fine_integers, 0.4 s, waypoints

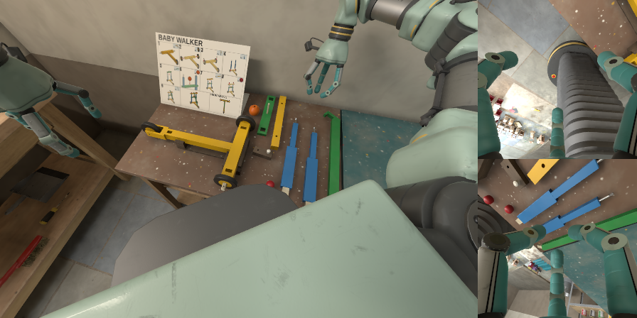R 470 -465 240, -24 23 -94, -27 -95 -16, 32, tips 0 -25 147, 21 12 147, -21 12 147. L 455 218 349, 0 0 -100, 60 -80 0, 104, tips 0 61 147, 52 -30 147, -52 -30 147. Base. Camera 90 -27 647, 48 -19 -86, -37 -93 0
47021,-46520,24037,-28920,3725,4080,3216,0,-2453,14677,2051,1182,14678,-2099,1171,14682,45467,21755,34927,-29819,-9843,-29,10447,0,6061,14656,5189,-2969,14681,-5239,-2986,14677,0,0,0

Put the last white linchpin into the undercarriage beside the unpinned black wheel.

46965,-46571,24027,-28915,3729,4083,3239,0,-2457,14673,2046,1123,14609,-2086,1176,14687,45411,21679,34944,-29834,-9845,-26,10518,0,6062,14653,5212,-2991,14679,-5267,-3010,14674,-6679,-7297,-939
